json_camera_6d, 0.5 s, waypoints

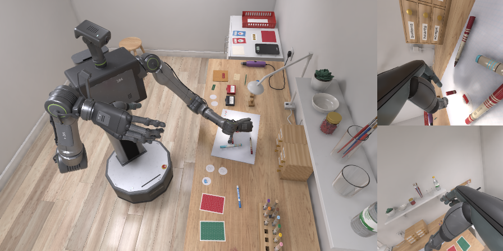R -128 -31 767, 70 -4 71, 62 52 -58, 114, tips 18 -13 147, 25 124 148, 5 125 149, -15 125 145, -33 123 122. L 373 4 1642, 9 -14 99, -100 -4 8, 18, tips 18 -31 148, 18 -81 149, 8 -52 88, -11 -47 78, -25 -46 71. Camera 2102, -5 -64 -77
{"right": {"position": [-0.128, -0.031, 0.767], "rotation": [0.349, -0.852, -0.389, 0.623, 0.522, -0.582], "gripper": 0.114, "thumb": [0.018, -0.013, 0.147], "index": [0.025, 0.124, 0.148], "middle": [0.005, 0.125, 0.149], "ring": [-0.015, 0.125, 0.145], "little": [-0.033, 0.123, 0.122]}, "left": {"position": [0.373, 0.004, 1.642], "rotation": [-0.024, 0.989, 0.143, -0.996, -0.036, 0.083], "gripper": 0.018, "thumb": [0.018, -0.031, 0.148], "index": [0.018, -0.081, 0.149], "middle": [0.008, -0.052, 0.088], "ring": [-0.011, -0.047, 0.078], "little": [-0.025, -0.046, 0.071]}}

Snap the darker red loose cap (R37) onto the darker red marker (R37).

{"right": {"position": [-0.128, -0.031, 0.767], "rotation": [0.348, -0.853, -0.390, 0.624, 0.521, -0.583], "gripper": 0.114, "thumb": [0.018, -0.013, 0.147], "index": [0.025, 0.124, 0.148], "middle": [0.005, 0.125, 0.149], "ring": [-0.015, 0.125, 0.145], "little": [-0.033, 0.123, 0.122]}, "left": {"position": [0.384, 0.003, 1.686], "rotation": [-0.024, 0.982, 0.187, -0.995, -0.041, 0.087], "gripper": 0.018, "thumb": [0.018, -0.030, 0.148], "index": [0.018, -0.080, 0.150], "middle": [0.008, -0.052, 0.088], "ring": [-0.011, -0.047, 0.078], "little": [-0.025, -0.047, 0.071]}}
